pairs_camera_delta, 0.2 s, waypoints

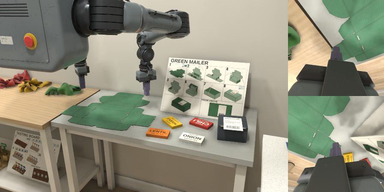R 14 -16 1402, 3 93 37, 91 -18 38, 0. L -353 -56 1530, 3 93 36, 42 32 -85, 0. Base. Camera 616, -3 -93 -37

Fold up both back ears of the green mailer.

R: position x=+0 y=+14 z=+6 | L: position x=+0 y=+15 z=+6 | base forward=+0 left=+0 turn_left=+0.0
